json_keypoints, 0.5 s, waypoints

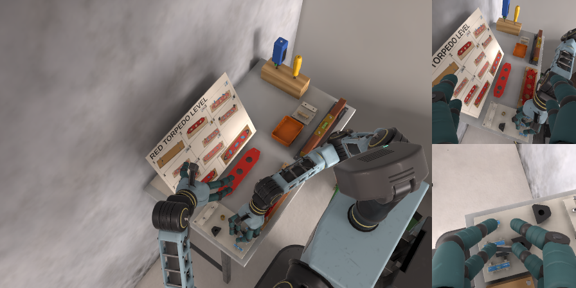R 323 78 864, 12 51 -85, 97 -23 0, 15, tips 19 -15 131, 19 16 131, -19 18 132, -19 -17 132. L 435 83 1181, 17 -76 -63, -96 -28 9, 112, tips 19 66 131, 19 -66 131, -19 -66 131, -19 66 131. Base. Camera 114 412 2204, 31 -37 -88, -80 -60 -3
{"right": {"points": [308.7, 16.1, 965.7, 305.9, 81.8, 863.9, 339.6, 73.9, 863.7], "thumb": [18.6, -15.3, 131.0], "index": [18.6, 15.6, 131.1], "middle": [-18.6, 17.8, 132.2], "ring": [-18.6, -17.4, 131.8]}, "left": {"points": [414.9, 174.5, 1256.4, 371.8, 65.0, 1186.6, 497.7, 102.0, 1175.1], "thumb": [18.6, 66.1, 131.0], "index": [18.6, -66.2, 131.0], "middle": [-18.6, -66.2, 131.0], "ring": [-18.6, 66.2, 131.0]}, "base": [0.0, 0.0, 0.000]}

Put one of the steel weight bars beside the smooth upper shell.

{"right": {"points": [335.5, -67.6, 972.4, 358.2, -6.0, 870.4, 386.6, -27.3, 870.1], "thumb": [18.6, -15.9, 131.5], "index": [18.6, 16.0, 131.2], "middle": [-18.6, 11.6, 129.7], "ring": [-18.6, -11.3, 130.0]}, "left": {"points": [414.9, 173.2, 1256.7, 371.9, 63.8, 1186.5, 497.7, 100.8, 1175.2]}, "base": [-0.1, 0.2, 0.000]}
